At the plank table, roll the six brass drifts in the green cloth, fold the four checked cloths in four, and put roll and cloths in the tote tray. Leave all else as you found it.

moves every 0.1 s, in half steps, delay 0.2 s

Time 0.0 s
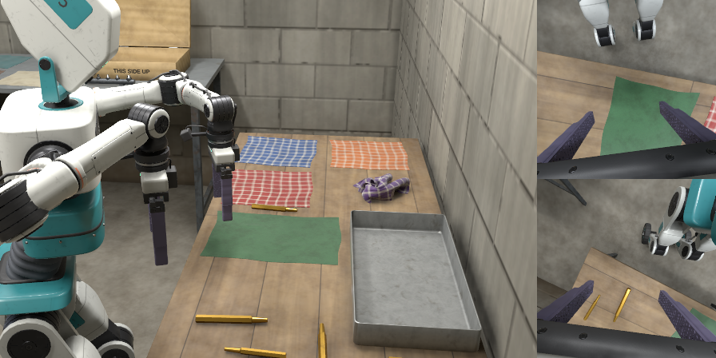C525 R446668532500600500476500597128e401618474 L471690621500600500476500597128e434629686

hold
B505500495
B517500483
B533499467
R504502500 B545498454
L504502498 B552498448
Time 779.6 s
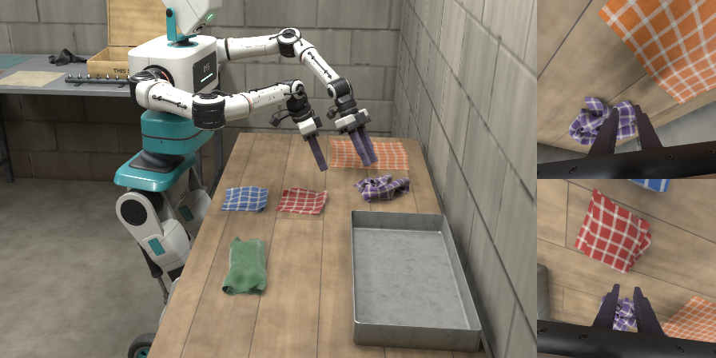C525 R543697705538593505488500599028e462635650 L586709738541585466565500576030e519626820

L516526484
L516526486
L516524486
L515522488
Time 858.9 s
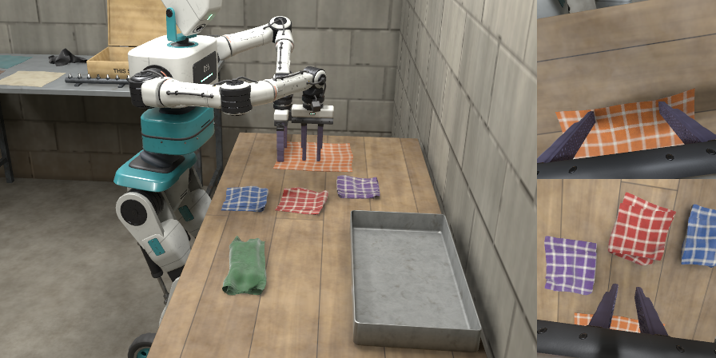C525 R534698723500600500400500510034e478632672 L511721790501600500509500600125e510622858

L498494500
L498488500
L500488500
hold
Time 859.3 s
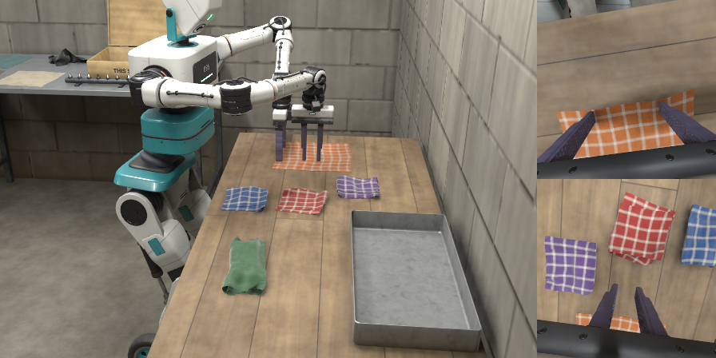C525 R534698723500600500400500510034e478632672 L511720790500600500509500600125e510622858

hold
hold
R499506522e508496515 L505480505500510500460
R499512542e513496529 L510462513500522500460
R501510540e513502529 L516466518500530500460
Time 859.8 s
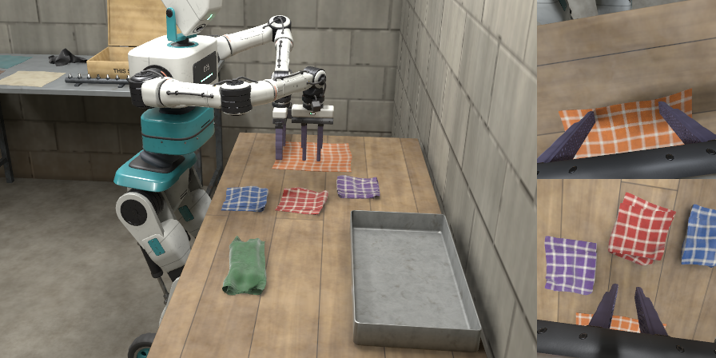C525 R534698723500600500400500510034e478632672 L510719790500600500509500600125e509621859

R501506528 L518480520500534500500
R503506522 L523484522500534500500
R501506522 L525486525500534500460
R501506524 L527486527500534500460e484494520
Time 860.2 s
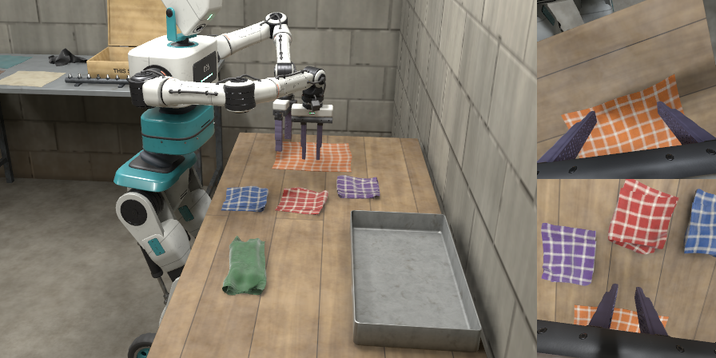C525 R534700731500600500400500510034e481632678 L514712793500600499530501595108e506619864

R501506524502500500500 L527486527502536500460
R501506524 L525486525502536500460
R503506524 L525488525500534500460
R501506524 L525488527500534498476
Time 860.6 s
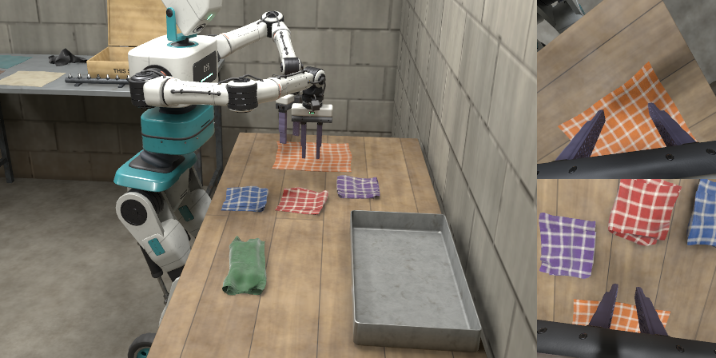C525 R535701735500600501400500509034e482633681 L519709798500600499551501586085e502618869

R501508524 L525488527500534498500
R501508524502500500500 L527492523500534500500
R501508522 L525496523502534500500
R503508522 L523502522502536500500
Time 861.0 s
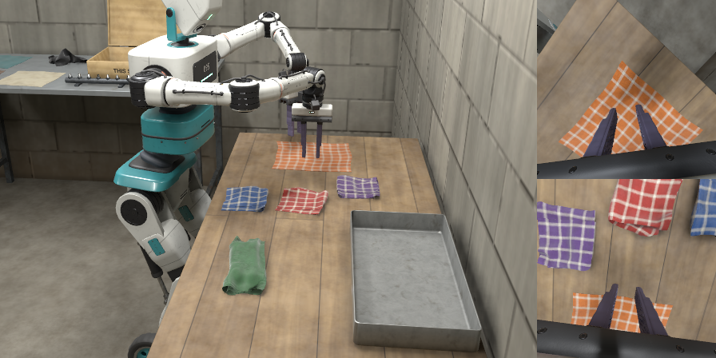C525 R535703741500600501400500510034e484634685 L525706805500600499574500567034e499620873

R501510522 L522504520500536500500
R500510520 L524508519500534500500e496500504
R502510520502500500500 L522508520500534500500
R503510522 L522508518500534500500
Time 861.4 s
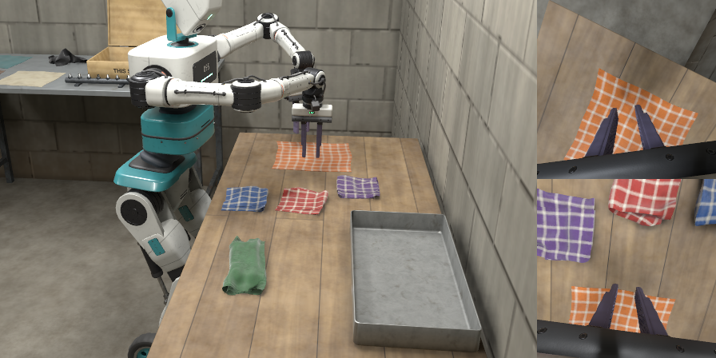C525 R535705746500600502400500510034e485635689 L530706809500600500590500544034e498621875

R501510522 L522508520500534498500
R501510522 L524508519500534498500
R500510520 L524508519500534500500
R501510522502498500500 L524508519500534500500
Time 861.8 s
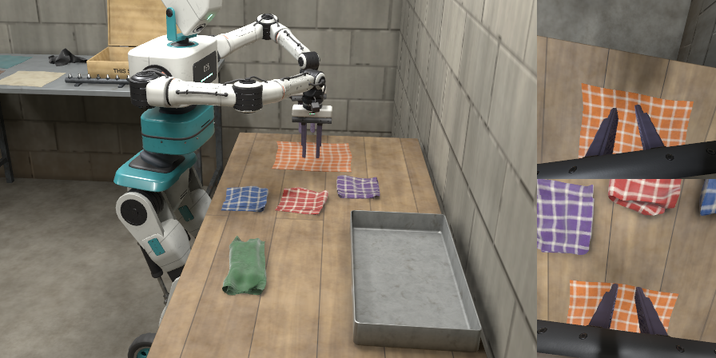C525 R536707751500600503400500510034e486637693 L535708814500600500598500519034e497622876

R502510520 L520508518500532500500
R501506512 L511506511502520498500
L504502504
hold
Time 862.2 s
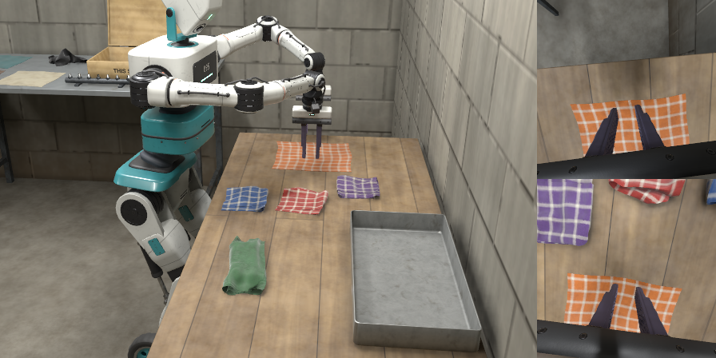C525 R536709755500600504400500509034e486638697 L540709818499600500600501494034e497624877

L500498500500500500500
hold
hold
R500514498e500496498 L500514498
R498528496498500500500e500504500 L498530498e505504495
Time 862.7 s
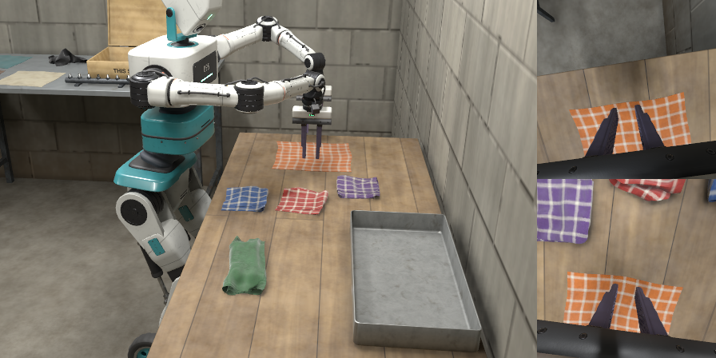C525 R536710756500600504400500509034e486638697 L541710818500600500600500491034e497624877

R497532494496500500500 L496534500e505502495
R497532494 L496532500e505504495
R497532494498500500500 L496530500
R498526496498500498500 L500526498
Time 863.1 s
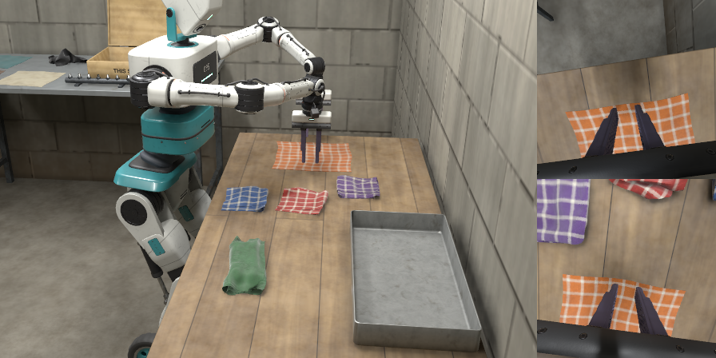C525 R536714755500600502400500509034e486639697 L541714818500600500600500491034e498625876

R498518498498500498500 L498520500
R500514496498500500500 L498514500
hold
hold
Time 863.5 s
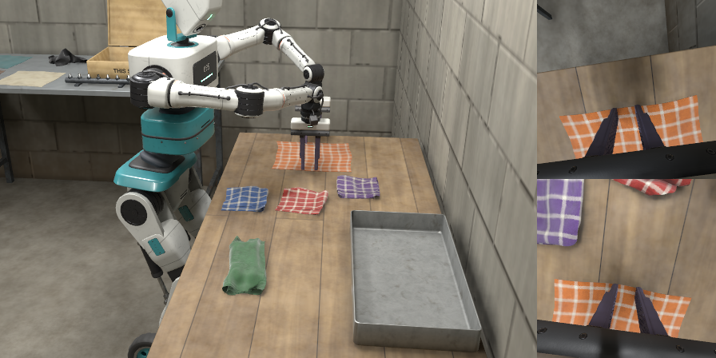C525 R535720754500600501400500509034e486642697 L540720818500600500600500491034e499627875

R500504500500500500497 L500504500500500500497
R500504500500500500508
hold
L500504500500500502508
L500504500500500502497
R500504498500500500497 L500504500500500500500
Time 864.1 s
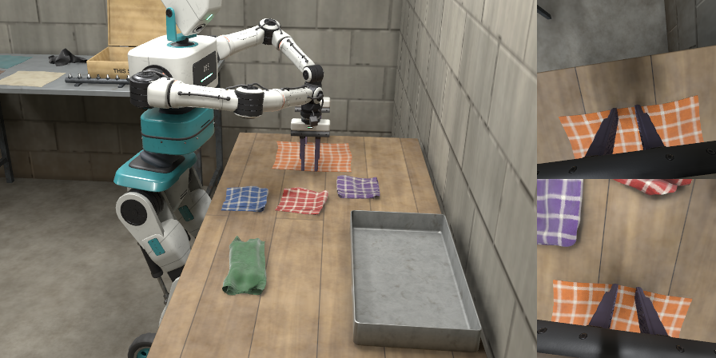C525 R535721754500600501400500509034e486642698 L540721818500600500600500491031e499627875

hold
L500504502500500500508
R500504500498500500508 L500504502500500500497
hold
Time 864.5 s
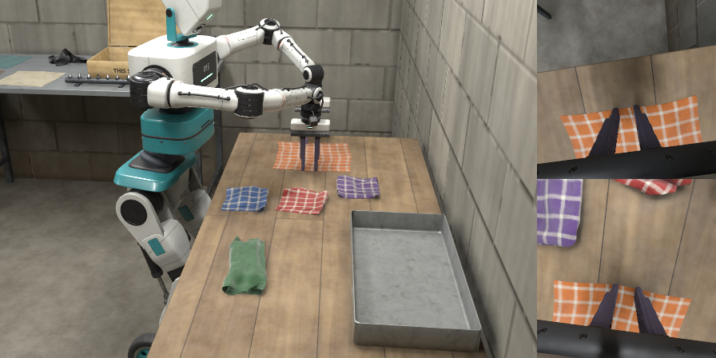C525 R535721754500600501400500509032e486643697 L540721818500600500600500491028e499627875

R500504500500500500497
L500504500500500500508
L500504502500500500497
R502504498500500500497
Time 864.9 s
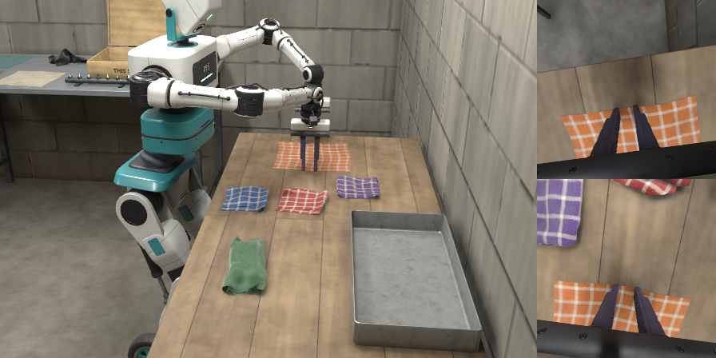C525 R535721754500600500400500509030e486642698 L540721818500600500600500491025e499627875

hold
R500504500500500500497 L500504500500500502497
hold
R502504500500502500497 L500504502500500500497
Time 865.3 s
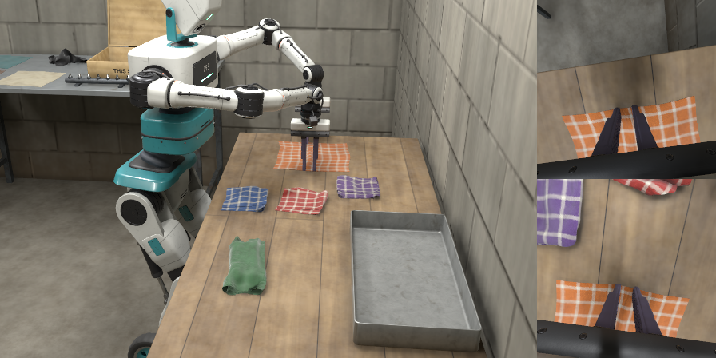C525 R535721754500600501400500509023e486643697 L540721818500600500600500491022e499627875

hold
R500504498498500500497 L498504502500500500497
hold
R500504498500500500497 L500504502502500500497
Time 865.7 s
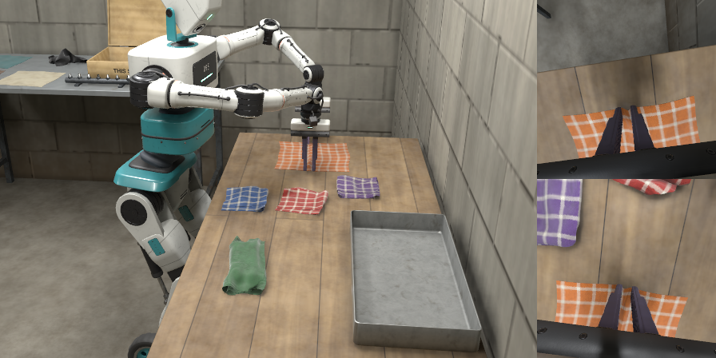C525 R535721754500600501400500510018e486643697 L540721818500600500600500491017e499627875

hold
R502504500500500502497 L500504502500500502497
hold
R500504498498500500497 L500504502500500500497
